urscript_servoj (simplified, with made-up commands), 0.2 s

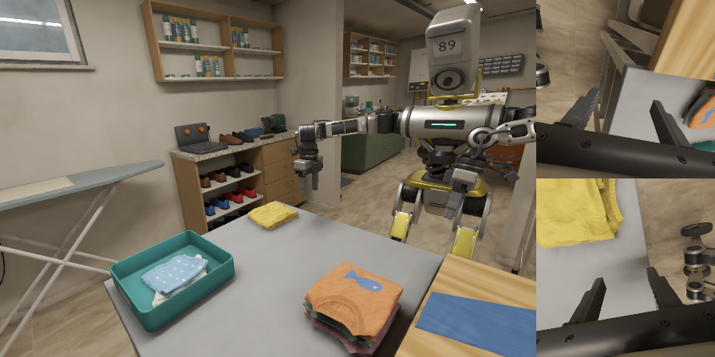R joints 80 56 -73 89 84 -98 -56, 483 -323 122, 0 0 -100, -100 4 0, 59. L joints 108 39 -111 123 79 -65 -4, 410 95 117, 30 -14 -94, 95 0 31, 73. Torso joints 336. Base. Camera 1188 172 460, -67 -67 -31, -69 72 -7
right: servoj([1.3897, 0.9741, -1.2766, 1.5532, 1.4690, -1.7131, -0.9751])
right: rq_move(119)
left: servoj([1.8837, 0.6833, -1.9347, 2.1550, 1.3745, -1.1331, -0.0713])
left: rq_move(87)
set_torso([0.336])
set_base([0.000, 0.000, 0.0000])

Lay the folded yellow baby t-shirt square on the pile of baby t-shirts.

right: servoj([1.3905, 0.9437, -1.2803, 1.4250, 1.4436, -1.6968, -1.0579])
left: servoj([1.8694, 0.6962, -1.9883, 2.2700, 1.1226, -1.1300, 0.0962])
left: rq_move(75)
set_base([0.000, 0.000, 0.0002])
